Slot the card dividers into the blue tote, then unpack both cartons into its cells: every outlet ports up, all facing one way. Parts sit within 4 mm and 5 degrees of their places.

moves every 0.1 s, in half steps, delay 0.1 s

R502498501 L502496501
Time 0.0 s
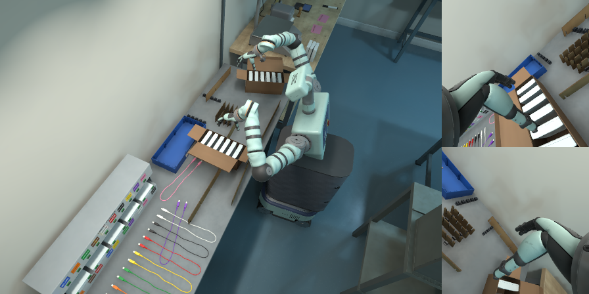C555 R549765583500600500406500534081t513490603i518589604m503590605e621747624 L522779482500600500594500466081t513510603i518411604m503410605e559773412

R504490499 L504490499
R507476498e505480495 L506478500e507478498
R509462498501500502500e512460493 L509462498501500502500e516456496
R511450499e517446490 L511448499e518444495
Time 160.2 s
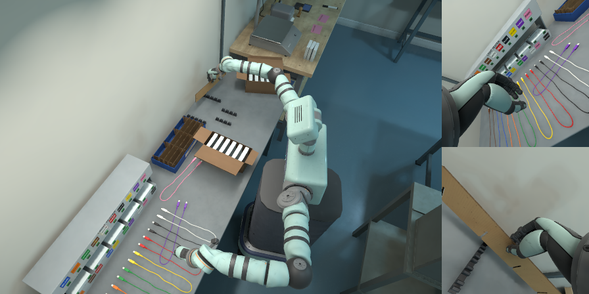C555 R496804594496600503415495553000t513533604i520545605m506544606e588756556 L478782321500600500593500463013t513473605i520447605m506447606e571732298

R451472414500498500500t500509497i500497499
R450482411
R450488410
R450492410498498501500
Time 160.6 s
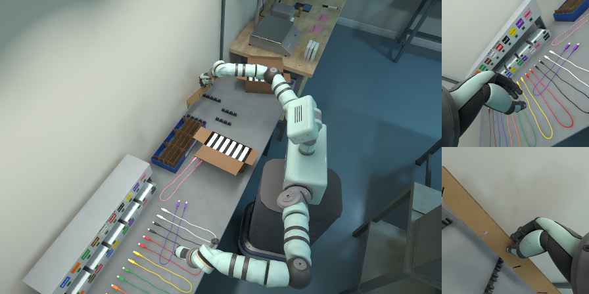C555 R487798577496600503415495553000t513533604i520545605m506544606e581755553 L478782321500600500593500463013t513473605i520447605m506447606e571732298

R448496411
R450498411
R450496411500498500500e441502467
R450498410e438500462
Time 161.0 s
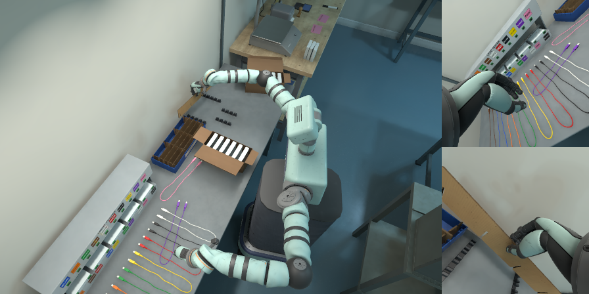C555 R474798555495600502415495552000t513533604i520545605m506544606e571757549 L478782321500600500593500463013t513473605i520447605m506447606e571732298

R450498410
R450502411
R450504411
R450506411499498502500
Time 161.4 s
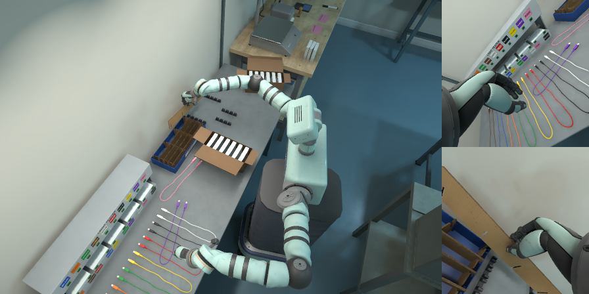C555 R462798535496600502414495551000t513533604i520545605m506544606e557757540 L478782321500600500593500463013t513473605i520447605m506447606e571732298

R450506411
R452508412500498500500
R453508414
R457508422
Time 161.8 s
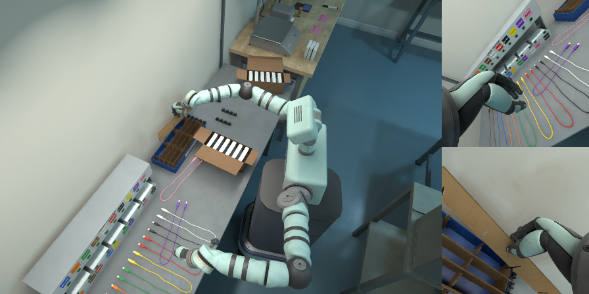C555 R451800515496600502414496550000t513533604i520545605m506544606e545759525 L478782321500600500593500463013t513473605i520447605m506447606e571732298

R463506432
R473506453
R485502473501498502500
R495498488
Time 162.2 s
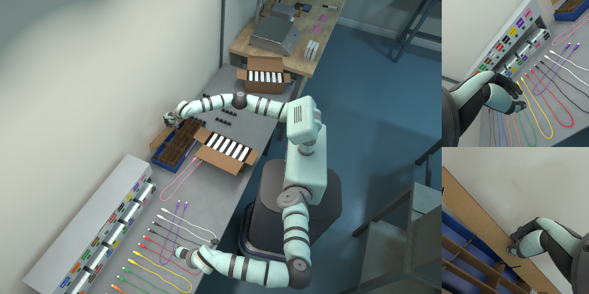C555 R442802500496600502414496550000t513533604i520545605m506544606e536760510 L478782321500600500593500463013t513473605i520447605m506447606e571732298

hold
R504496501
hold
hold
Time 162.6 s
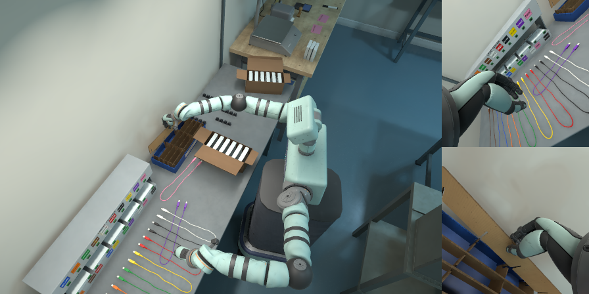C555 R441802498495600503413495549000t513533604i520545605m506544606e536761507 L478782321500600500593500463013t513473605i520447605m506447606e571732298

hold
hold
R507498506
hold
hold
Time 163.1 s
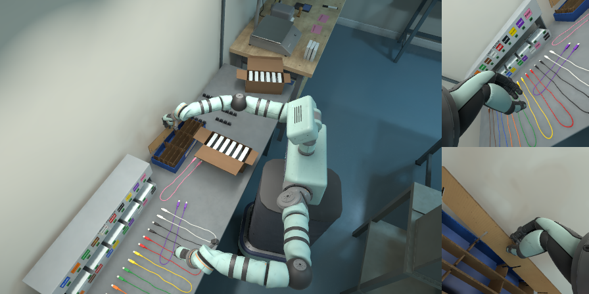C555 R441803499495600503413495549000t513533604i520545605m506544606e536761508 L478782321500600500593500463013t513473605i520447605m506447606e571732298

hold
R504500499500498500500
R504504499502496501500
R504508501506492502500
R504512501506490502500
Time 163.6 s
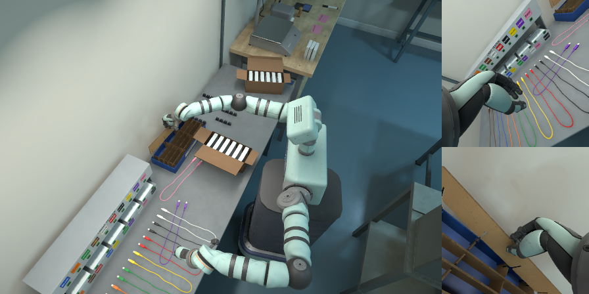C555 R441803499495600503412494548000t513533604i520545605m506544606e536761508 L478782321500600500593500463013t513473605i520447605m506447606e571732298

R504510499504492501500
R504506499504494501500
hold
hold
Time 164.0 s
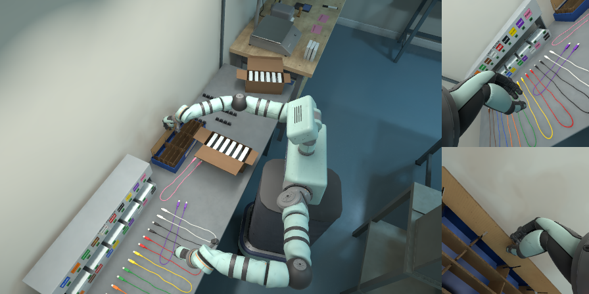C555 R441806498494600507410492542000t513533604i520545605m506544606e537763510 L478782321500600500593500463013t513473605i520447605m506447606e571732298

hold
R501502502499498502500
R501508502
R503514503
R504516501e499504496
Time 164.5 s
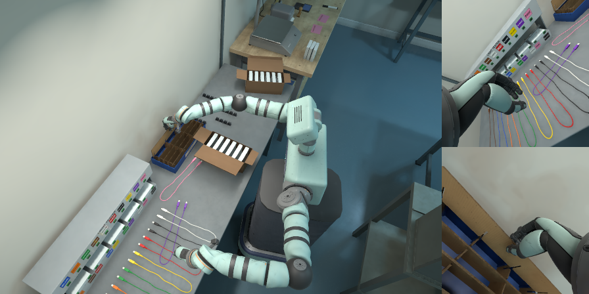C555 R441807498493600507409491541000t513533604i520545605m506544606e537764510 L478782321500600500593500463013t513473605i520447605m506447606e571732298

R504514501
R504512501
R504514501
R504512501
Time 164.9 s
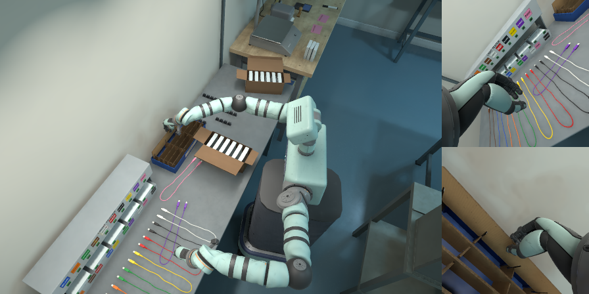C555 R441811499493600507409491541000t513533604i520545605m506544606e537765510 L478782321500600500593500463013t513473605i520447605m506447606e571732298

hold
R504498501i499498500m499494497
hold
hold
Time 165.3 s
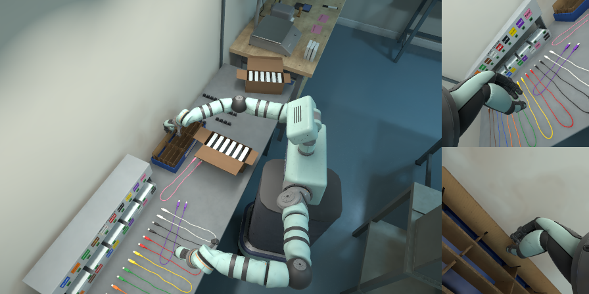C555 R441813499493600507409491541000t513533604i520545605m506544606e537766510 L478782321500600500593500463013t513473605i520447605m506447606e571732298

hold
R504498501499500502500
R504506501
R504514501499500502500i500497499
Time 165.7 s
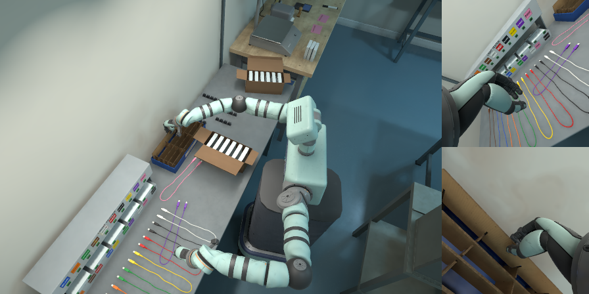C555 R441814498493599507409490541000t513533604i520545606m505544606e537766510 L478782321500600500593500463013t513473605i520447605m506447606e571732298

R504524501
R503532503
R503528503
R504518501t500507498i499498499m499496498
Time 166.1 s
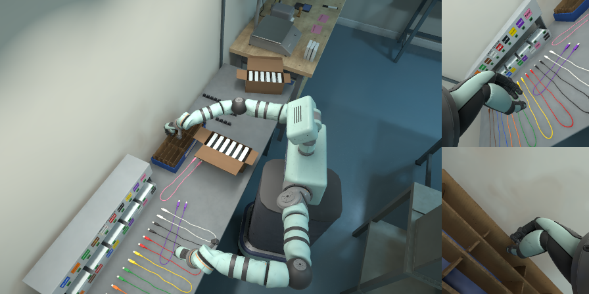C555 R441820499492599506409490541000t513533604i520545606m505544606e537769509 L478782321500600500593500463013t513473605i520447605m506447606e571732298

Rt500502499i500499499m500499499
Rt500499500i500501500m500501500
Rt500499500i500502500m500501500
Rt500498500i500502500m500502500
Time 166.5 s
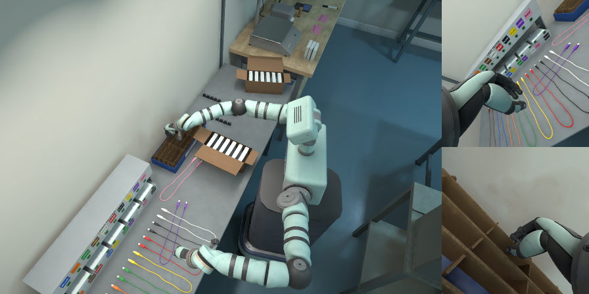C555 R441822498492599507409490541001t513532605i521546606m505545606e537770509 L478782321500600500593500463013t513473605i520447605m506447606e571732298

Rt500498500i500503500m500503500
Rt500494500i500506500m500506500
Rt500496500
hold
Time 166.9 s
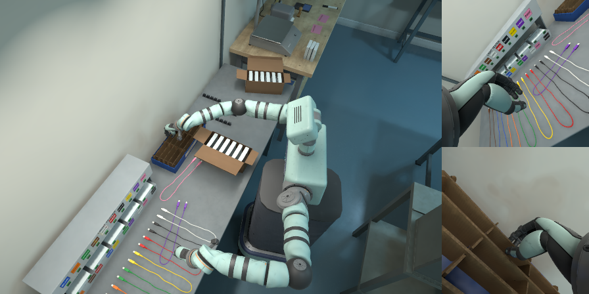C555 R441822498492599507409490541006t513530605i520549606m505548606e537770509 L478782321500600500593500463013t513473605i520447605m506447606e571732298

hold
hold
R504488501m500500499
R504476501
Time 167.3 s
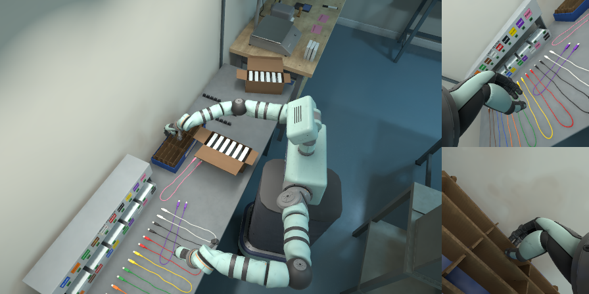C555 R441822498492599507409490541013t513527605i520552606m505552606e537770509 L478782321500600500593500463013t513473605i520447605m506447606e571732298

R504464501
R504452501
R503438503
R504430501
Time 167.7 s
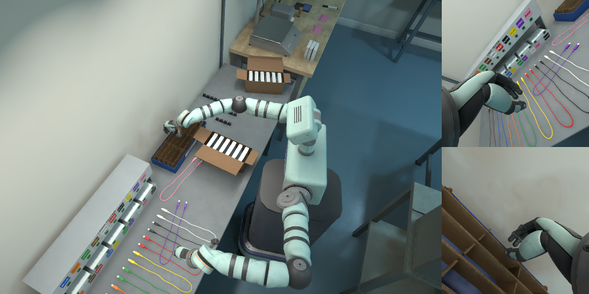C555 R441813498492599507409490541013t513527605i520553606m505552605e537767510 L478782321500600500593500463013t513473605i520447605m506447606e571732298

R504430501i500499500e498462499
R504436501
R504450501
R504468501
